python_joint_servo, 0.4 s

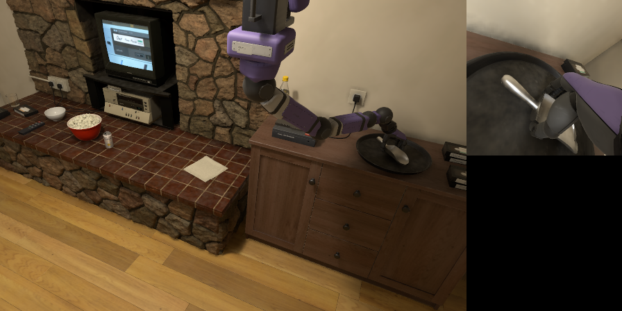R joints 42 47 51 6 -59 -1, 552 -506 397, 3 -3 -100, 68 -74 4, 59, tips 16 10 122, 22 85 123, 4 83 123, -12 86 119, -28 82 106. Torso joints 270. Base. Camera -1002 -372 1241, 75 35 -56, 44 -90 3
arm.servo_j([0.736, 0.823, 0.894, 0.109, -1.034, -0.022])
arm.gripper.move(0.059)
arm.move_thumb(0.016, 0.010, 0.122)
arm.move_index(0.022, 0.085, 0.123)
arm.move_middle(0.004, 0.083, 0.123)
arm.move_ring(-0.012, 0.086, 0.119)
arm.move_little(-0.028, 0.082, 0.106)
torso.move(0.270)
base.move(0.000, 0.000, 0.000)

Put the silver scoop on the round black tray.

arm.servo_j([0.736, 0.823, 0.894, 0.110, -1.034, -0.024])
arm.gripper.move(0.063)
arm.move_thumb(0.016, 0.008, 0.122)
arm.move_index(0.022, 0.088, 0.123)
arm.move_middle(0.004, 0.086, 0.123)
arm.move_ring(-0.012, 0.088, 0.119)
arm.move_little(-0.028, 0.084, 0.105)
